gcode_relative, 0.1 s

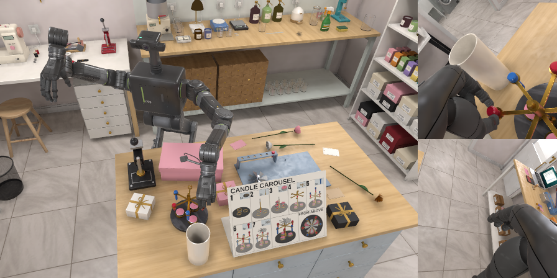R 481 -248 454, 0 0 -100, 100 0 0, 96, tips 15 -12 123, 21 106 124, 4 106 125, -13 107 122, -28 104 102. L 695 415 144, 2 1 -100, -100 -8 -2, 6, tips 15 -30 124, 16 -58 126, 7 -44 65, -10 -42 57, -21 -41 52. Base. Camera 1431 575 1186, -73 -14 -67, -21 98 2

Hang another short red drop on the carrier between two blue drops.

T2 G91 G1 X0.1 Y0.0 Z-2.2 A0.0 B0.0 C0.0 S0.0
